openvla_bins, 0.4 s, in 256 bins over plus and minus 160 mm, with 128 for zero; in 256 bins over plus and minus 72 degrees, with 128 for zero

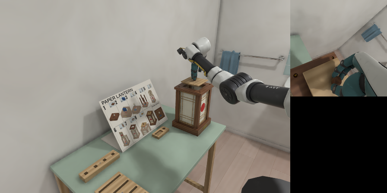R 284 -111 1120, 4 91 42, 18 -42 89, 12, tips 15 32 124, 25 58 125, 6 61 125, -10 43 56, -22 42 51. Base. Camera 714, -4 -90 -43

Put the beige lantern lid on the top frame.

129 129 130 128 128 128 1 128 128 128 128 128 128 128 128 128 128 128 128 128 128 128 128 128 128
